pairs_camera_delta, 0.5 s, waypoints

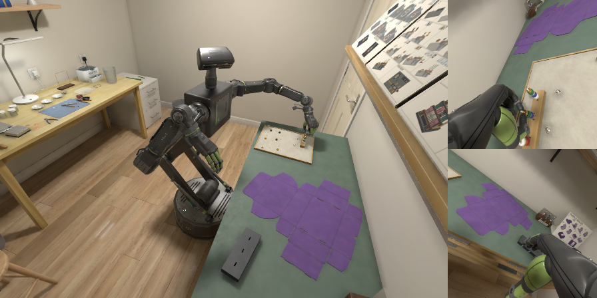R -67 54 894, -6 80 60, 89 31 -32, 96, tips 15 -12 123, 21 106 124, 4 106 125, -13 107 122, -28 104 102. L 552 -95 1461, -6 80 60, -34 -58 74, 0, tips 18 -35 106, 19 -56 108, 7 -44 68, -10 -41 59, -21 -40 54. Base. Camera 835, 6 -80 -60

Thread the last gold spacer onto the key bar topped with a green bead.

R: position x=+0 y=+0 z=+0 | L: position x=-1 y=+4 z=+3 grip=+1 thumb thumb_x=+1 thumb_y=-2 thumb_z=-1 index index_x=+0 index_y=+2 index_z=-1 middle middle_x=+0 middle_y=+0 middle_z=+0 ring ring_x=+0 ring_y=+0 ring_z=+0 little little_x=+1 little_y=+0 little_z=+0 | base forward=+0 left=+0 turn_left=+0.0
